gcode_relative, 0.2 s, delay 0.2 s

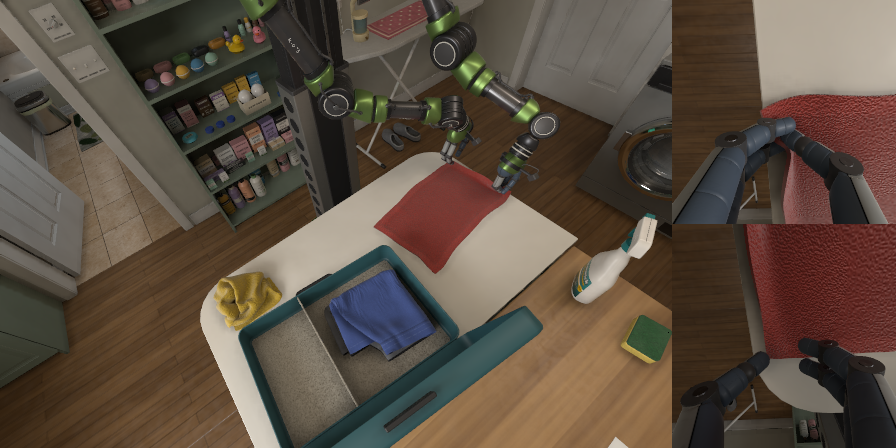R 375 234 56, 0 0 -100, 1 -100 0, 28, tips 0 -23 145, 12 22 147, -12 22 146. L 569 251 26, 0 0 -100, -15 -99 0, 0, tips 0 5 144, 12 2 144, -12 -3 146. Base. Camera 872 -543 895, -53 27 -81, 60 79 -13

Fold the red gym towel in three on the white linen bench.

T1 G91 G1 X-0.5 Y0.6 Z-0.3 A0.0 B0.0 C0.0 S28.1
T2 G91 G1 X0.0 Y0.0 Z0.0 A0.0 B0.0 C0.0 S0.2
